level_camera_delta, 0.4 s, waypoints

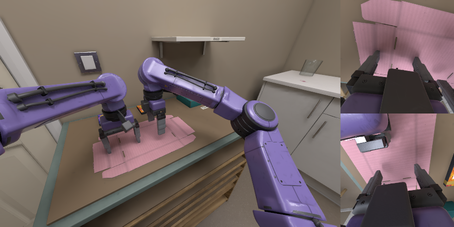R -60 303 409, 0 100 1, -50 0 87, 91. L -172 331 329, 0 100 1, 87 0 49, 94. Base. Camera 354, 0 52 85, 100 0 0

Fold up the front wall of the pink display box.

R544504424503500502500 L500512500499500500501
